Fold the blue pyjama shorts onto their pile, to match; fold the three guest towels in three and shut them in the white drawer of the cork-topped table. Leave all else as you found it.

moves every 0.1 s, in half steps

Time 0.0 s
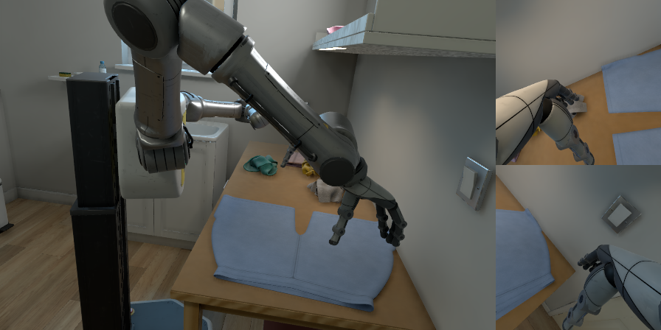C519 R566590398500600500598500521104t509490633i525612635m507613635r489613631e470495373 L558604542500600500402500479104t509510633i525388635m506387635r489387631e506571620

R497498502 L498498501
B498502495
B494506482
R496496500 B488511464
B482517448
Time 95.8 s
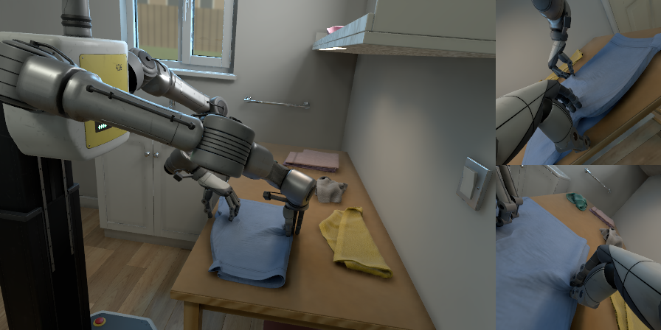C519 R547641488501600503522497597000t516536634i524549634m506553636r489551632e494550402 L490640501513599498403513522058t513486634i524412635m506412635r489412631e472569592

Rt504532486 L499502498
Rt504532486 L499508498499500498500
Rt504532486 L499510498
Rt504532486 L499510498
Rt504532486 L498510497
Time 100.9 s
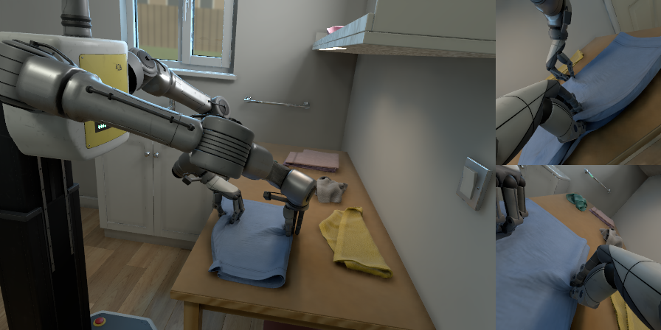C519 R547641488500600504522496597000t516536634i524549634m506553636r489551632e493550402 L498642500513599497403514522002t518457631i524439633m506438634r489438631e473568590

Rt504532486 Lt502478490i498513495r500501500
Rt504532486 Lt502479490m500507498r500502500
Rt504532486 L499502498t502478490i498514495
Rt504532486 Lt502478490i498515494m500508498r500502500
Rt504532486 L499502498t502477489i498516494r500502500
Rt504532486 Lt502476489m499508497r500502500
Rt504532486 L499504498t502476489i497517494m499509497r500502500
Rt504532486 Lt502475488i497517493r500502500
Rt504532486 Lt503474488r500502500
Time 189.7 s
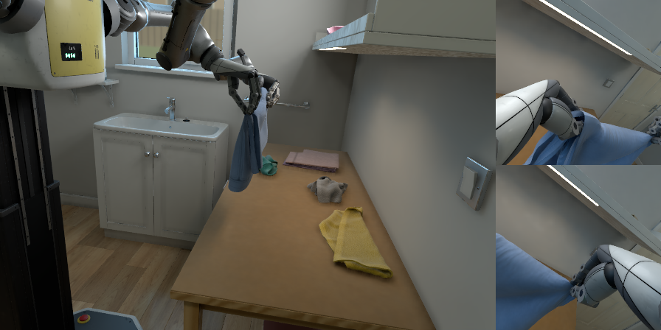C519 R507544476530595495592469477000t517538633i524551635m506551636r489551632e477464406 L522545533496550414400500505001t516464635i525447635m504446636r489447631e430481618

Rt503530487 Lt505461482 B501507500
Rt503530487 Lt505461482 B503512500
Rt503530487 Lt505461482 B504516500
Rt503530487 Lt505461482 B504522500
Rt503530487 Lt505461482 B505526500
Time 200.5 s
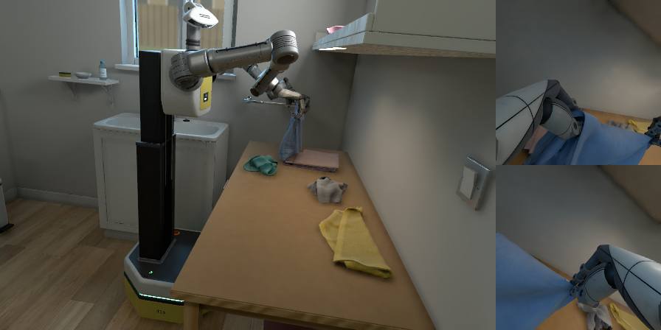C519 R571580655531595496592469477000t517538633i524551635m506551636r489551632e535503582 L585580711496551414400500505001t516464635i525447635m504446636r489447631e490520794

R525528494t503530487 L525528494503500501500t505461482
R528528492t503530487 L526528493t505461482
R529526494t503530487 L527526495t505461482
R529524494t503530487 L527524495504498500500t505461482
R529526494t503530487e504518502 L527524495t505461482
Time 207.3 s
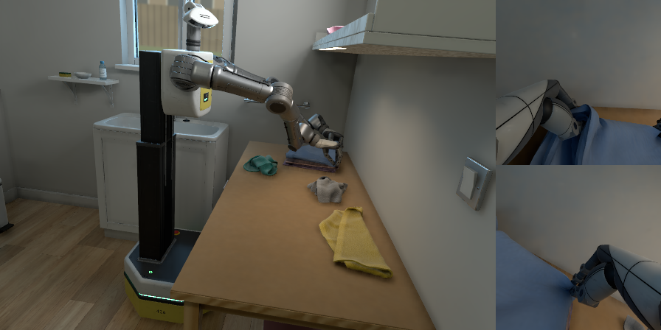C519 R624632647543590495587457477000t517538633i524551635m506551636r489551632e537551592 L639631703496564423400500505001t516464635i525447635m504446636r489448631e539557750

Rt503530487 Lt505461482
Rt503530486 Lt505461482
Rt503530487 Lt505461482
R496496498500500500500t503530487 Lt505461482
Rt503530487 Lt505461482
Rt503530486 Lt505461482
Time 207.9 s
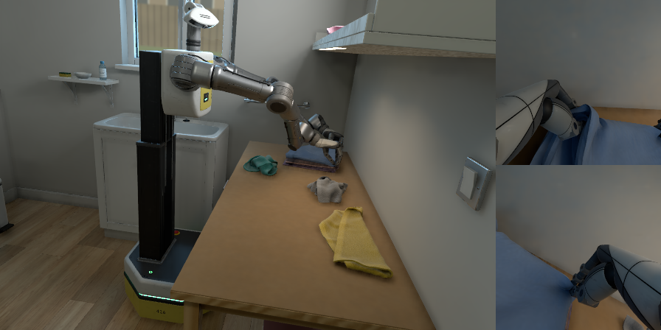C519 R624631647543590495587457477000t517538633i524551635m506551636r489551632e537550591 L639631703496564423400500505001t516464635i525447635m504446636r489448631e539557750

Rt503530486 Lt505461482
Rt503530486 Lt505461482
R499500498t503527489i496485493m499493495r500502500 Lt504465485i495518492m502510494r500499500
Rt501514495i500501500m500503498r500508500 Lt502480492i499504497m502500497r500496500
Rt499499500i500512501m501514500r500515500 Lt500498498i500489500m501490498r500486501
Rt499493501i501517501r500511500 Lt499505499i500485500m500486499r500488500
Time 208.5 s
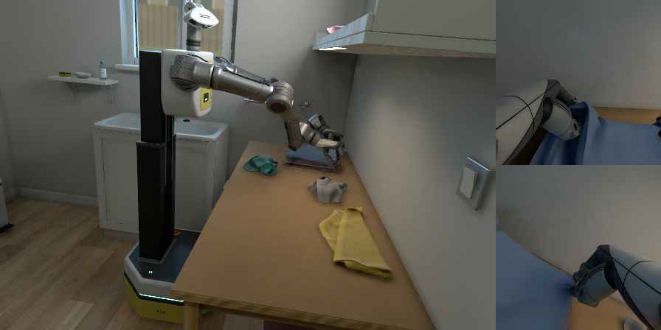C519 R624632647543590495587457477003t517540633i524558636m506560635r489562631e537550592 L639631703496564423400500505007t517462634i525440636m506439635r489439632e539557750

Rt498490502i500517499m501514501r500509500 Lt499508500i499486499m500487500
Rt499493501i500510499r500506500 Lt499507500m500493500r500493500
Ri500503500m500504500 Lt500502500i499498500m500499500
Ri500499500
Lt500495500i500500501m500500501r500502500
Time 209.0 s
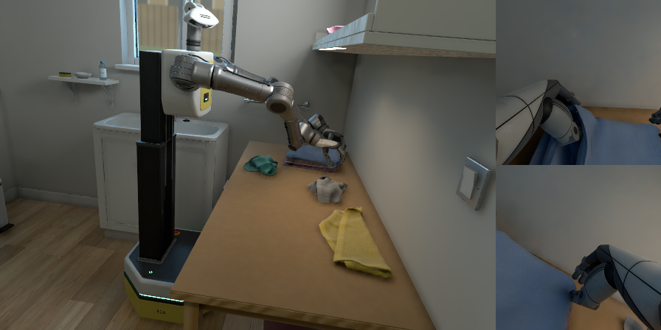C519 R624631647543590495587457477022t516532634i525570635m507570635r489570631e537550592 L639631703496564423400500505022t515468634i525430635m507430635r489430632e539557750

Rt500498500i500499500 Lt501491498i500502499m500501499
Lt501488497i500505498m500503499r500504500
Lt500494499i500503499m500502499
Rt500498501 Lt499499500
Lt499502501i500498501
Lt499503501m500500501r500501500
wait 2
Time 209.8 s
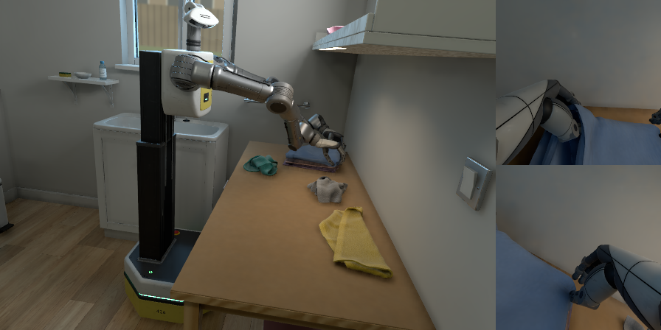C519 R624631647543590495587457477022t515532634i525569635m507570635r489570631e537550592 L639631703496564423400500505015t516462634i525431635m507432635r489435632e539557750

Lt499502501r500501500
hold
hold
Lr500501500
L494496499
Rt500499500
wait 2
R498494497 L495494508
R497488495499500498500 L497490518
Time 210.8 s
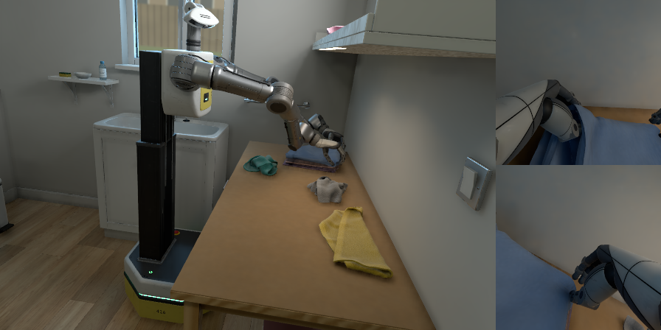C519 R624631647543590495587457477022t515532634i525569635m507570635r489570631e537550592 L639630703496564423400500505016t516464634i525431635m507432635r489436632e539557750

R494476494 L499484532
R492464495 L497480537
R490458492t500501500 L498478542
R486458492e505466490 L497478540
R484460489 L497478537t499504500i500501500r500494500
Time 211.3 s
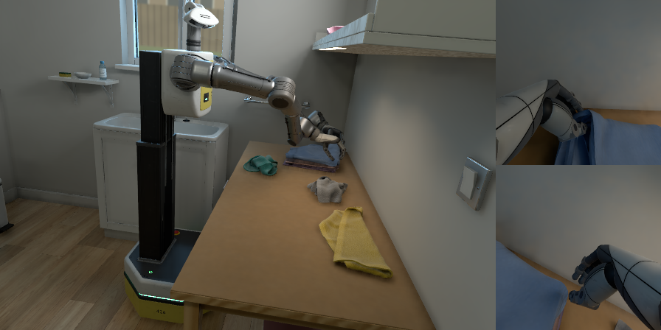C519 R623623646544590494587456477022t515532634i525569635m507570635r489570631e538544588 L639627713496564423400500505016t516464634i525431635m507432635r489436632e538555752

R483460487 L496478535t499505500i500499500m500499500
R478460483 L495478534
R474460481 L494476532i500499500m500499500
R471460476 L494478532
R471462476e499468472 L495478529
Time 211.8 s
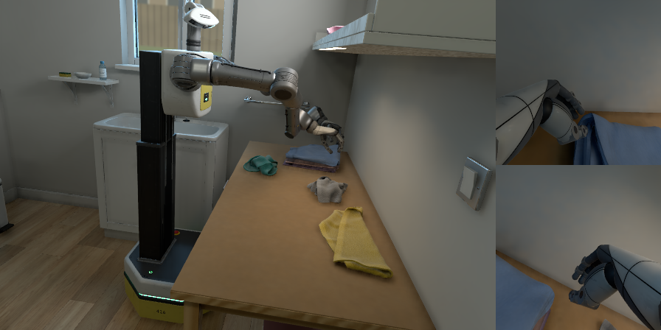C519 R617614642544590494587456477021t515532634i525569635m507570635r489570631e539535580 L640622722496564423400500505022t515468634i525430635m507431635r489431632e537554754

R473470479e502472480 L495482522
R478478483e498480485 L495484515
R486490490e500492493 L493492507
R494496494
hold
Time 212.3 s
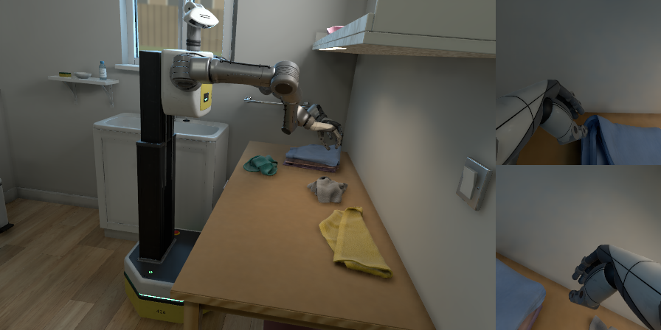C519 R613609638544590494587456477021t515532634i525569635m507570635r489570631e538529576 L639619726496564423400500505022t515468634i525430635m507431635r489431632e537553755

hold
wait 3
R499496498
hold
hold
hold
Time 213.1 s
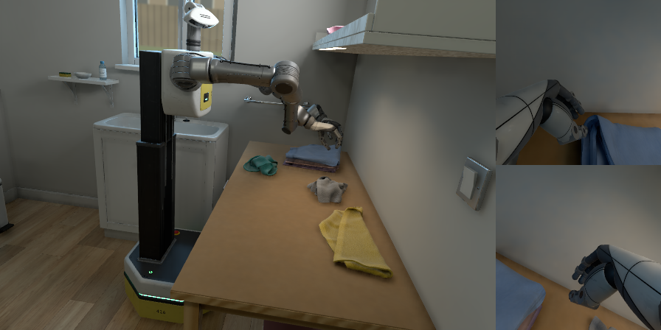C519 R613609638544590494587456477021t515532634i525569635m507570635r489570631e538529576 L639619726496564423400500505022t515468634i525430635m507431635r489431632e537553755

R486490490 L495490496506500499500
R474482481500498500500 L494482494514502496500
R460474471 L492472491522502493500
R451470463497496499500 L488468489527502490500
R446468459e489466455 L489468486529504489500
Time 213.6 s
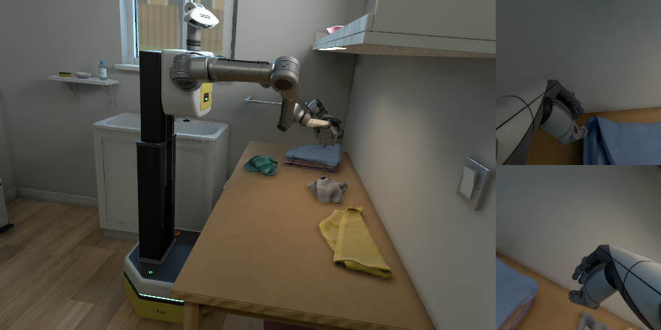C519 R605604632544590494587456480021t515532634i525569635m507570635r489570631e537525569 L639615725499576434400504507022t515468634i525430635m507431635r489431632e535543760

R443470458498498501500e487466456 L489474483530504491500
R446474459498498501500e485468457 L491480482530504491500
R445478457498496501500e483474454 L492482479530504491500
R445482457e482480452 L491486478530504488500
R443484458498498501500e482484457 L490488473530504488500
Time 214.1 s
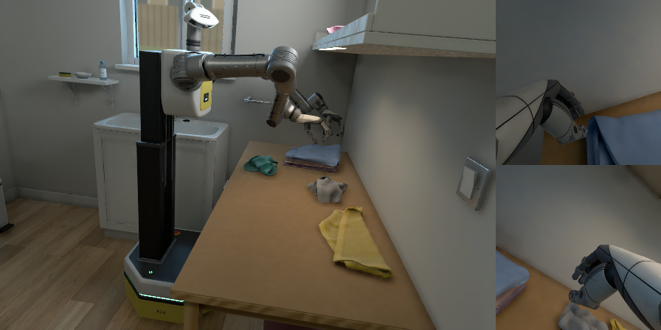C519 R591598622544590494588456482021t515532634i525569635m507570635r489570631e533517557 L637612722505590456401511512022t515468634i525430635m507431635r489431632e533531764

R442488456498498501500e482486460 L489494471531504490500
R442490456498496501500e480484456 L492496465530504491500
R441492454498496501500 L492500460531504490500
R441494454 L490502457531504490500
R441494454498498501500 L487502454531504490500
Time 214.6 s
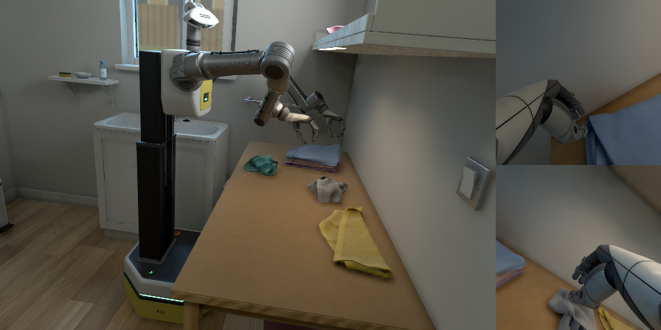C519 R577596611544590495588456485021t515532634i525569635m507570635r489570631e527514545 L636612714512598482403515518022t515468634i525430635m507431635r489431632e535524761

R442496456498496501500e472508451 L489506453530504491500
R453498463e473520449 L491506459526504493500
R466498472498498501500e477522460 L493506469520504494500
R482498486e489510483 L494502483
hold
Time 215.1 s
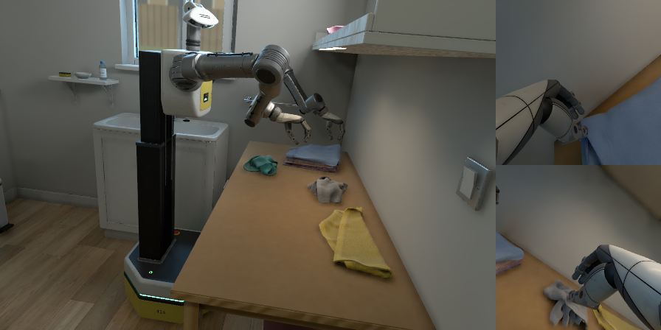C519 R568596604544590494589456488021t515532634i525569635m507570635r489570631e521517534 L635614706517599498404517524022t515468634i525430635m507431635r489431632e540519753

R497498502
hold
hold
hold
L499496498
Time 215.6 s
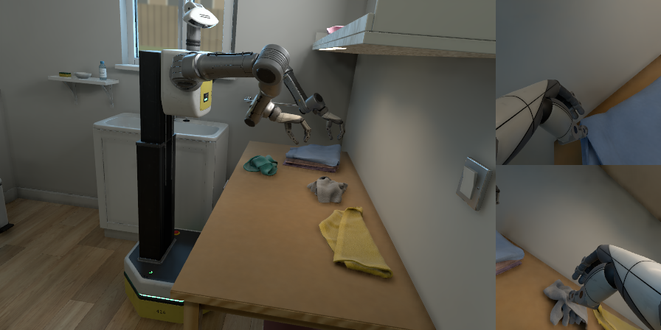C519 R568595604544590494589456488021t515532634i525569635m507570635r489570631e521517534 L635614707517599498404517524022t515468634i525430635m507431635r489431632e540518753

hold
L499498498
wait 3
L497500499
L497504499
L497508499
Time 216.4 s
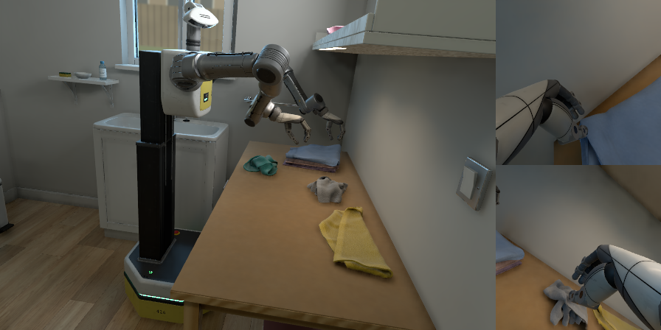C519 R568595604544590494589456488021t515532634i525569635m507570635r489570631e521517535 L635615706517599498404517524022t515468634i525430635m507431635r489431632e540519753

L500510500
L498510501
L497510499
L497510499
L497510499
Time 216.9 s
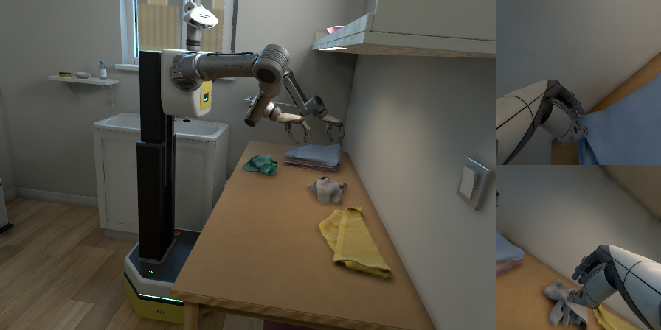C519 R568595604544590494589456488021t515532634i525569635m507570635r489570631e521517535 L635618707517599498404517524022t515468634i525430635m507431635r489431632e540522753

L497510499
L497510499
L499508498
L499508498
L497510499
